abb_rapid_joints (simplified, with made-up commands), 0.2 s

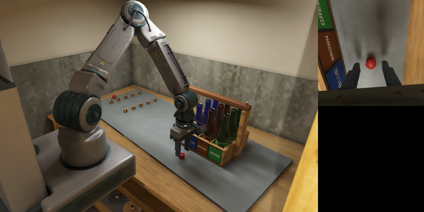R joints -17 48 -52 131 71 39 5, 390 -164 901, 0 1 -100, -100 8 0, 45. Torso joints 603. Base. Camera -243 -594 1477, 67 59 -44, 66 -75 0
MoveAbsJ [-17.2,47.6,-51.9,131.4,70.6,38.5,5.0], v10, fine, tool0;
g_MoveTo 45.1;
Set_torso [603.4];
Set_base [0.0,0.0,0.0];

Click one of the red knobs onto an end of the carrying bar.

MoveAbsJ [-14.9,49.9,-48.5,131.1,75.4,36.9,1.3], v150, fine, tool0;
